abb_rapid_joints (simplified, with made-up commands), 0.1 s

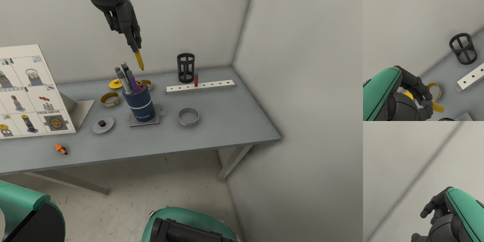R joints 146 4 -30 58 30 -111 25, 481 -95 686, 58 0 -82, 82 -1 58, 17, tips 15 24 124, 15 70 126, 6 43 74, -10 40 66, -22 39 60. L joints 130 61 -88 111 77 -92 63, 539 244 255, 1 -1 -100, -96 -27 -1, 6, tips 15 -36 124, 24 -56 125, 6 -57 125, -10 -42 57, -22 -41 51. Torso joints 156. Base. Head 13 38. Camera 187 19 389, 60 18 -78, 22 -97 -5
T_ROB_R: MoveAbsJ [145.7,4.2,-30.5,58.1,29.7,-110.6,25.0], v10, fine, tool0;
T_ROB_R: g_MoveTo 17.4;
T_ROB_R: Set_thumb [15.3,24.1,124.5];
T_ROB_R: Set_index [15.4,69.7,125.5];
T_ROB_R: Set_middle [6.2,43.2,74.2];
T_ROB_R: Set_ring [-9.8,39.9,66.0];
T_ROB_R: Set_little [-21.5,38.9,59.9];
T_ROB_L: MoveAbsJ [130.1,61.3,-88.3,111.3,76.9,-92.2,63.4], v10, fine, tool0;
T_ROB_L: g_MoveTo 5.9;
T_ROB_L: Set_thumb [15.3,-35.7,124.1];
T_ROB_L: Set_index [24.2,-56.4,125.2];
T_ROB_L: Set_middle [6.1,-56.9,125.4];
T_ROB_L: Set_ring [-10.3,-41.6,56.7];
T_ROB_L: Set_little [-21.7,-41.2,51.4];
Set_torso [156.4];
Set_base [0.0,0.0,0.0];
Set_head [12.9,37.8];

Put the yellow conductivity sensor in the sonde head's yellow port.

T_ROB_R: MoveAbsJ [145.8,4.2,-30.5,58.0,29.7,-110.6,25.0], v10, fine, tool0;
T_ROB_R: g_MoveTo 17.6;
T_ROB_R: Set_thumb [15.2,24.2,124.5];
T_ROB_R: Set_index [15.3,69.9,125.5];
T_ROB_R: Set_middle [6.2,43.3,74.4];
T_ROB_R: Set_ring [-9.9,39.9,65.9];
T_ROB_R: Set_little [-21.3,38.9,59.9];
T_ROB_L: MoveAbsJ [131.4,61.9,-88.4,115.2,75.9,-101.0,75.6], v200, fine, tool0;
T_ROB_L: g_MoveTo 0.0;
T_ROB_L: Set_thumb [16.3,-51.2,119.0];
T_ROB_L: Set_index [22.4,-49.0,122.3];
T_ROB_L: Set_middle [5.5,-49.2,122.1];
T_ROB_L: Set_ring [-10.5,-41.8,56.5];
T_ROB_L: Set_little [-21.6,-42.1,50.4];
Set_base [0.0,-0.1,0.0];
